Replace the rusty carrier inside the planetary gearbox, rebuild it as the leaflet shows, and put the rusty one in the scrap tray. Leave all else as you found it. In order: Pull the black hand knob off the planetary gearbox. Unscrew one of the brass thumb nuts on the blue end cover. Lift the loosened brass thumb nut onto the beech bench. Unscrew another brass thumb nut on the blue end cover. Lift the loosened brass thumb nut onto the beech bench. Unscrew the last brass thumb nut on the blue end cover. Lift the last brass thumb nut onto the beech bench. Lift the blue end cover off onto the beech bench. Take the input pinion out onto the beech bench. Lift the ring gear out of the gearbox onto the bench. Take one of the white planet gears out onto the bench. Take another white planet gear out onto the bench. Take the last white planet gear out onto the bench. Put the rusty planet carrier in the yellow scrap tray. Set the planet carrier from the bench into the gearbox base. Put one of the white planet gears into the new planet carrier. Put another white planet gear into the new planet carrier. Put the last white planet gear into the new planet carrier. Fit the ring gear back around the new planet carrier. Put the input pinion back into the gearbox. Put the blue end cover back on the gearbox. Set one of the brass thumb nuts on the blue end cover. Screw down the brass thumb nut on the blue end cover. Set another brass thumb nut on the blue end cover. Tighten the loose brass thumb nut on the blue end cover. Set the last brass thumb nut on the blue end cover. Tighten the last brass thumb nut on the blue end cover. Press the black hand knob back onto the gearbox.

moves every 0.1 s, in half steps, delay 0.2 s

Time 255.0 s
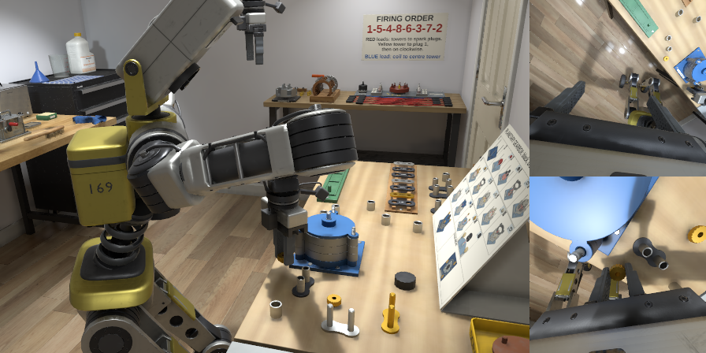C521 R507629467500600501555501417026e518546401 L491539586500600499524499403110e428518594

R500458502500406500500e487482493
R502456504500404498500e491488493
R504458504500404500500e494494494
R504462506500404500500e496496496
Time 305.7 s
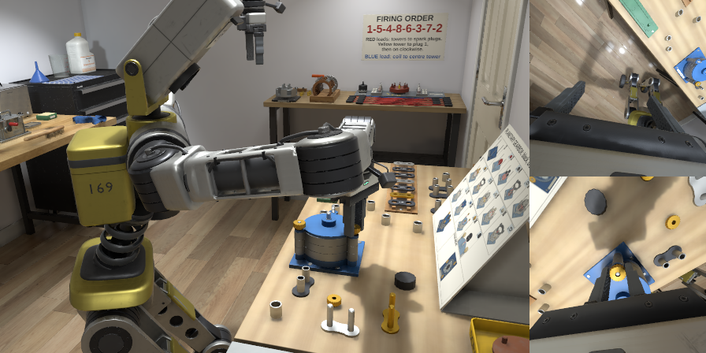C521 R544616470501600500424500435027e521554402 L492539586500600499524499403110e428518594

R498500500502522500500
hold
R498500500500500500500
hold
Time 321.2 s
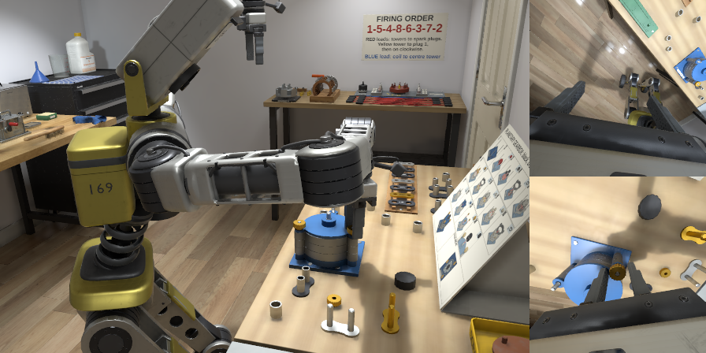C521 R544617470500600501529501404036e522557401 L491539586500600499524499403110e428518594

R500500500500386500500
R500500500500386498500
R500500500500384498500
R500500500500384500500e500502500
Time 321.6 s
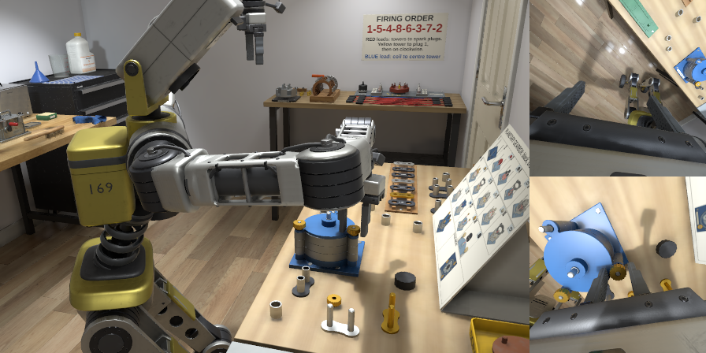C521 R544617470500600501592500461036e522558401 L491539586500600499524499403110e428518594

R500502500500386500500
R500500500500386498500
R500500500500386498500
R500500500498386500500e502502504
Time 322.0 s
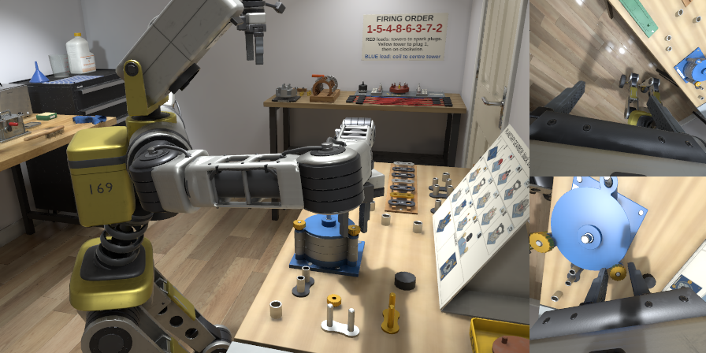C521 R544617470500600501589499546036e522559401 L491539586500600499524499403110e428518594

R500500500498386500500
R500500500500384498500
R500500500500384498500
R500500500500386500500e500502500
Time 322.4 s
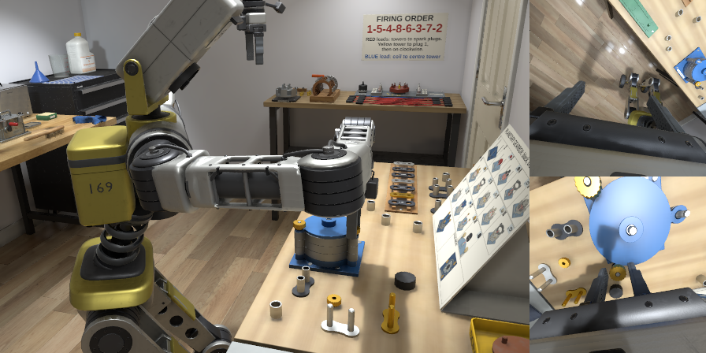C521 R544617470500600500533500594036e522561401 L491539586500600499524499403110e428518594

R500500500500386500500
R500500500500394498500
R500500500500434500500
R500500500498476500500
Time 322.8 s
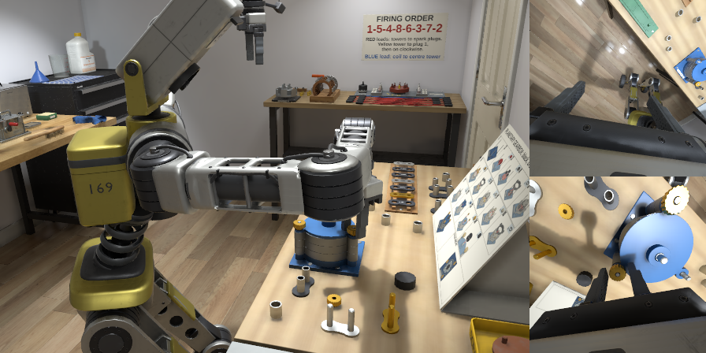C521 R544617470501600501440499580036e522562401 L491539586500600499524499403110e428518594

hold
hold
R500500500500502500464
hold
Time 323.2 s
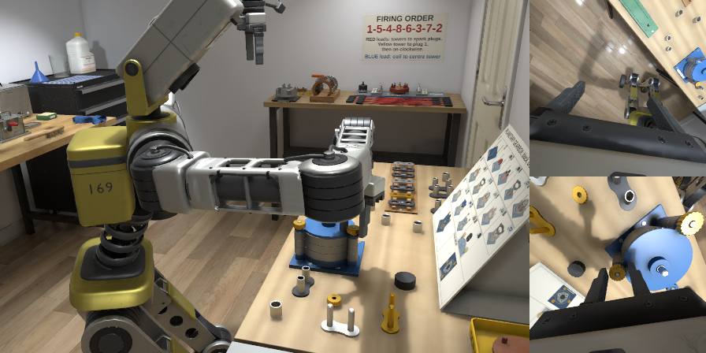C521 R544617470501600500425500566036e522562401 L491539586500600499524499403110e428518594

hold
hold
R500500500502508500500
R500500500502548500500
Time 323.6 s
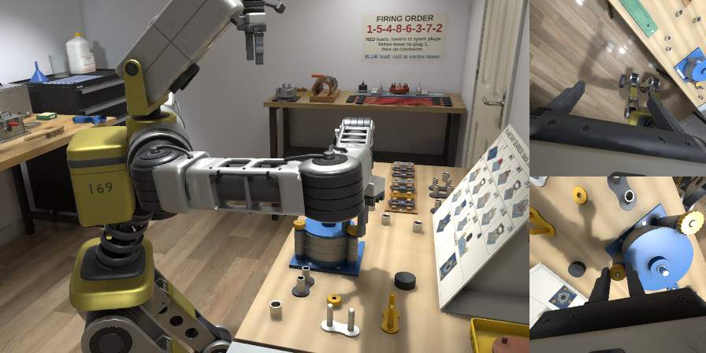C521 R544617470501600500426500567027e522562401 L491539586500600499524499403110e428518594

R500500500500592502500e500494502
R500500500500610502500
R500500500502614502500
R500500500502616502500e498492498
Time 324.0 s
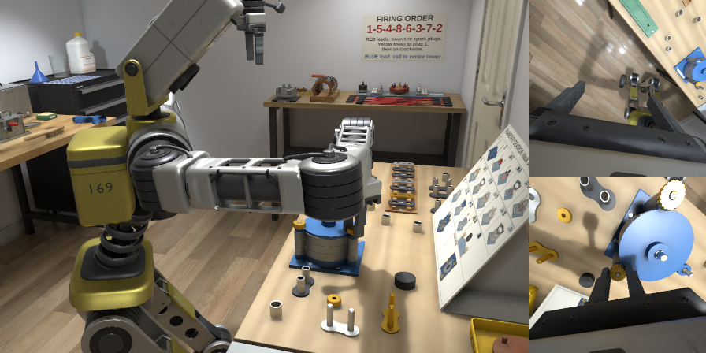C521 R544617470501600500454500589027e522562401 L491539586500600499524499403110e428518594

R500500500502616500500
R500500500502614500500
R500500500502614500500
R500500500502616500500e498490498
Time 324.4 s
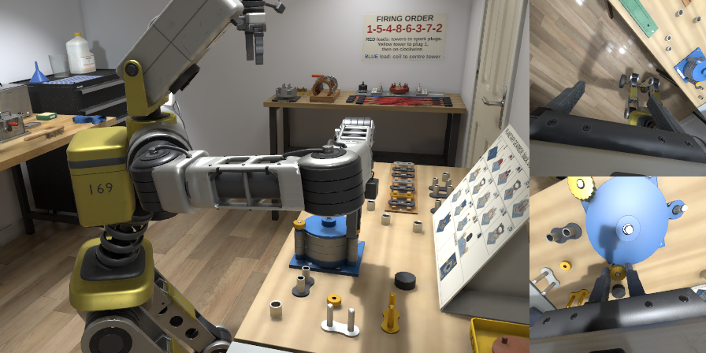C521 R544617470500600500548500588027e522560401 L491539586500600499524499403110e428518594

R500500498502616500500
R500500498502614500500
R500500498500614500500
R500500498500614502500
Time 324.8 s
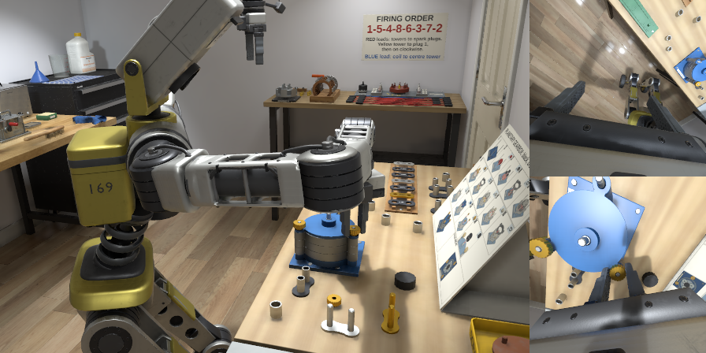C521 R544617470500600501598499519027e522559401 L491539586500600499524499403110e428518594

R498500498500616502500e498490500
R498500498500616502500
R498500498500614502500
R498500498502614502500
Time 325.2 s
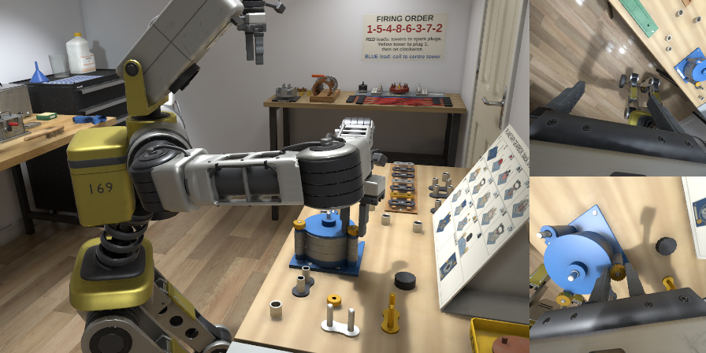C521 R544617470501600500577500437027e522558401 L491539586500600499524499403110e428518594

R498500500502614502500
R498500500502616502500e498490500
R498500500502616502500
R498500500502614502500
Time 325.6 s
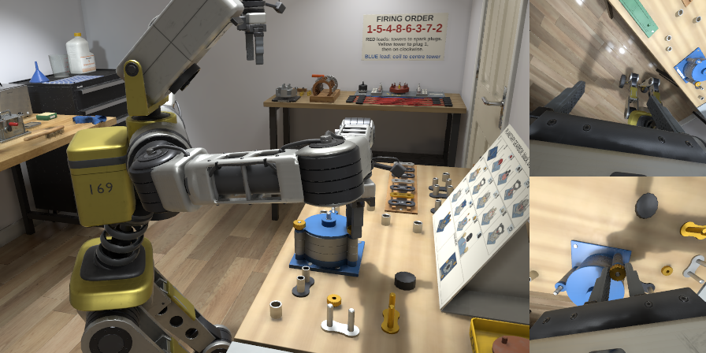C521 R544617470501600500512500401027e522557401 L492539586500600499524499403110e428518594

R498500500502616502500
R500500500500618500500e498488500
R500500498500608500500
R500500498500570500500
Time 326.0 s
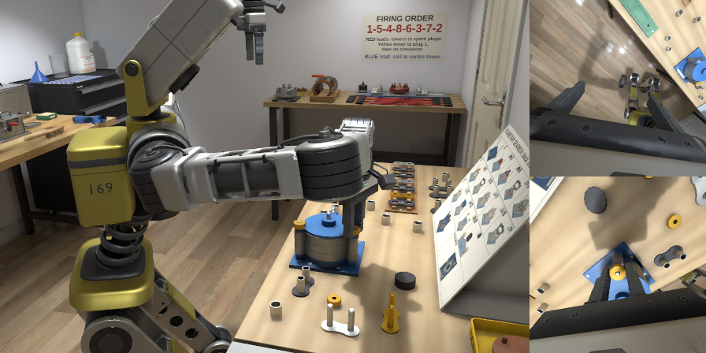C521 R544617470501600501424501434027e522555401 L491539586500600499524499403110e428518594

R500500498500528502500
hold
hold
R498500500500500500513
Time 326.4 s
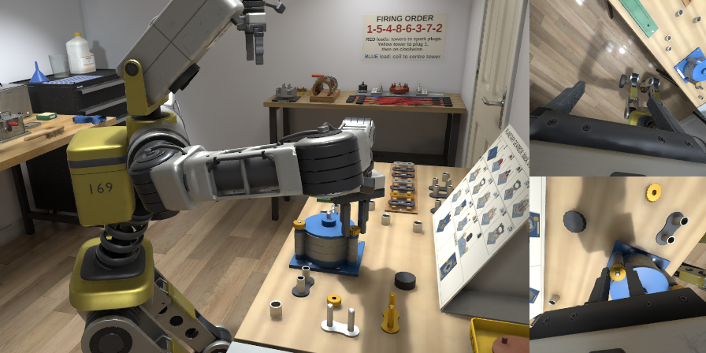C521 R544617470501600501405501470027e521554402 L491539586500600499524499403110e428518594

hold
R500500500
hold
R500492500
R500478500
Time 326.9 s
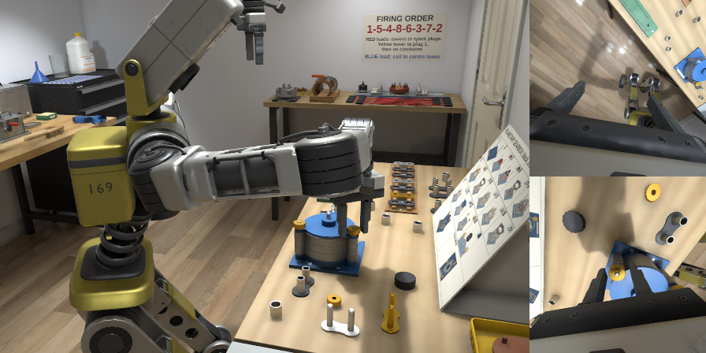C521 R544617470501600501405501470040e521554402 L491539586500600499524499403110e428518594

R500468498500492500500
R500468494500478500500
R495472488500460500500
R493480483500438500500
